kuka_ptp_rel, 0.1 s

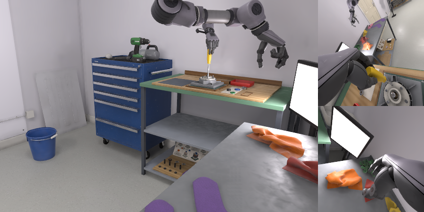R joints -21 28 114 11 -56 26, 381 -400 1121, 0 0 -100, 98 -18 0, 53, tips 15 13 124, 24 81 125, 5 81 126, -11 40 66, -27 38 59. L joints 9 33 85 71 -95 -91, 414 377 1105, 3 -3 -100, 2 100 -3, 18, tips 15 -28 124, 22 -63 126, 5 -59 125, -12 -43 56, -28 -40 51. Torso joints 796. Base. Camera -215 -1330 1243, 15 95 -29, 99 -16 1

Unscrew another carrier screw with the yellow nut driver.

R: GRIP(52.9)
L: PTP_REL {A1 -5.26, A2 1.42, A3 5.00, A4 -2.69, A5 10.18, A6 12.84}
L: GRIP(3.7)
